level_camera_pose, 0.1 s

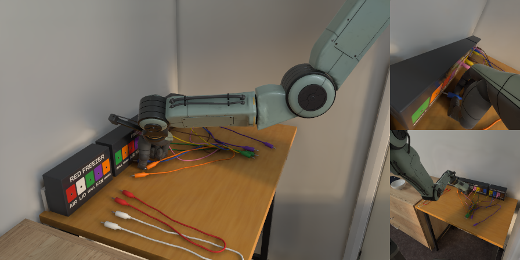R -146 498 850, -26 96 6, 22 0 98, 0, tips 23 42 127, 25 67 129, 8 52 85, -13 48 76. Camera 494, 0 41 91, 100 0 0
R463624462474596506522500598000t500500500i500500500m500500500r500500500

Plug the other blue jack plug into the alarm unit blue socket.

R463625463t501509497i501492497m500500496r500500497
